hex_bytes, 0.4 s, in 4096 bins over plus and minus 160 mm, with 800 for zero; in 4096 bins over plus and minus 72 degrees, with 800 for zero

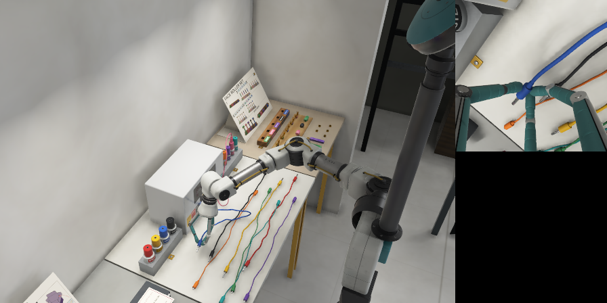R -108 1425 1188, -16 96 -25, 97 11 -19, 6, tips 0 -21 198, 3 1 200, -4 1 199. Base. Camera 2341, 0 62 79, 100 0 0

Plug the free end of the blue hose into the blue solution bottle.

7896FD6758769196B6DA2800800800800800800800800800800800800
